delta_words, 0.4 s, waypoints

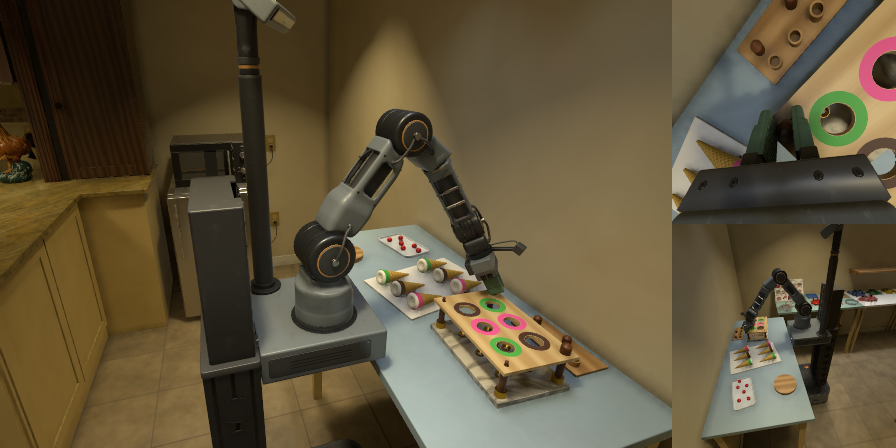R 440 544 919, 47 87 -18, -37 1 -93, 21. Base. Camera 1522, 0 37 93, 100 -1 0

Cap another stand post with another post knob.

R right 0 tipaway 0 open 11 B500500500
